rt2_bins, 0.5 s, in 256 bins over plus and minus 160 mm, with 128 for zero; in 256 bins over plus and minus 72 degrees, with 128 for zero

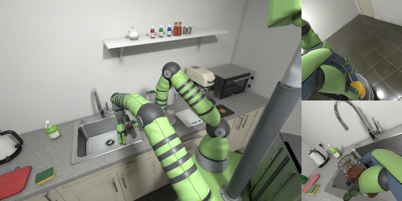R 627 -168 138, 46 81 -37, 86 -50 -2, 10, tips 14 31 148, 22 59 141, 6 53 142. L 578 -63 205, 0 0 -100, 61 -79 0, 33, tips 16 -19 147, 24 -67 144, 6 -67 144. Camera 169 400 851, 34 -77 -54, -93 -38 -5

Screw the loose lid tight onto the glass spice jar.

0 97 184 108 128 128 161 255 128 128 128 128 128 128 128 128 128 128 128 128 128 128 128 216 128 128 128 128 128 128 128 128 128
